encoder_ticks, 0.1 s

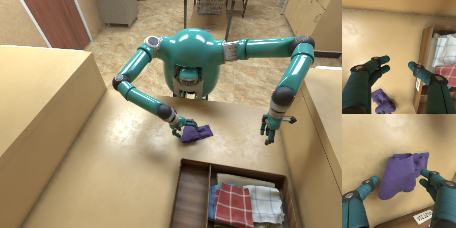R joints 91 39 -73 89 107 -66 -52, 446 49 44, -21 45 -87, -36 79 50, 92, tips 0 -55 145, 12 54 147, -12 54 147. L joints 129 90 -118 98 -75 74 27, 491 418 162, 13 7 -99, 99 -1 13, 39, tips 0 29 146, 12 -28 147, -12 -28 147. Torso joints 458. Base. Camera 1010 120 878, -62 -17 -77, -22 98 -5
3084,2494,1214,3065,3262,1299,1461,92,0,-55,145,12,54,147,-12,54,147,3518,3076,710,3163,1192,2887,2351,39,0,29,146,12,-28,147,-12,-28,147,458,0,0,2048

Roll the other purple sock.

3087,2492,1212,3064,3261,1297,1464,91,0,-54,145,12,53,147,-12,53,147,3518,3076,710,3163,1192,2887,2351,40,0,28,146,12,-28,147,-12,-27,147,458,0,0,2048
